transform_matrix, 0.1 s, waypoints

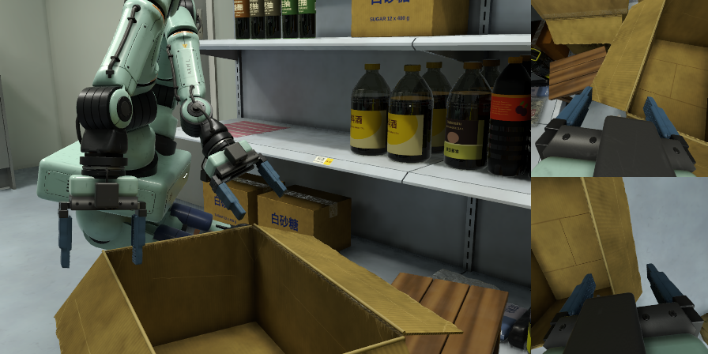R 0 -634 628, -4 -22 -97, -90 -41 13, 94. L 227 -369 635, 59 -44 -68, -75 -62 -24, 94. Camera 279 -1412 949, -4 97 -25, 100 3 -2
right matrix: 0.434 -0.900 -0.043 0.000 -0.882 -0.415 -0.223 -0.634 0.183 0.135 -0.974 0.628; gripper: 0.094
left matrix: 0.312 -0.746 0.589 0.227 -0.647 -0.621 -0.443 -0.369 0.696 -0.242 -0.676 0.635; gripper: 0.094

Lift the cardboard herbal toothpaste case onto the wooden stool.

right matrix: 0.430 -0.902 -0.046 -0.005 -0.885 -0.410 -0.222 -0.641 0.181 0.136 -0.974 0.586
left matrix: 0.308 -0.756 0.577 0.239 -0.652 -0.610 -0.450 -0.379 0.692 -0.238 -0.681 0.592
